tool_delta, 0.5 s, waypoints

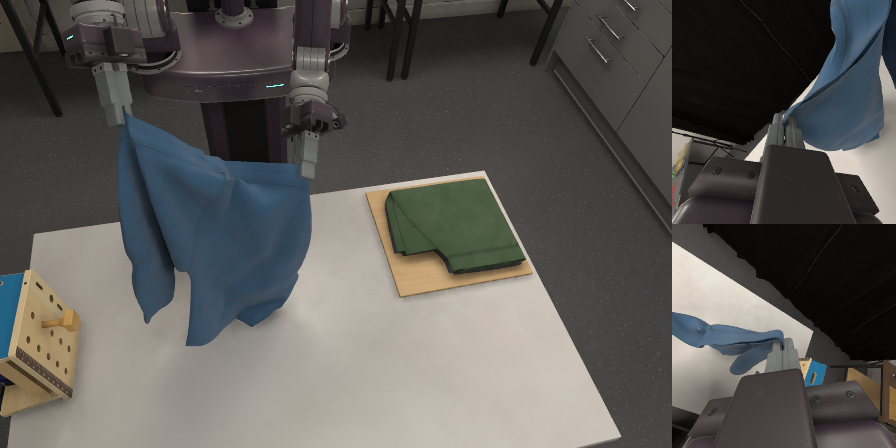R -280 541 579, 19 67 -71, -61 -49 -63, 3. L -20 721 646, -2 40 -92, -59 74 33, 7. Base. Camera 1139, 4 80 60, 100 -5 0

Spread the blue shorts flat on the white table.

R485501502496499469502 L508438475502496523499
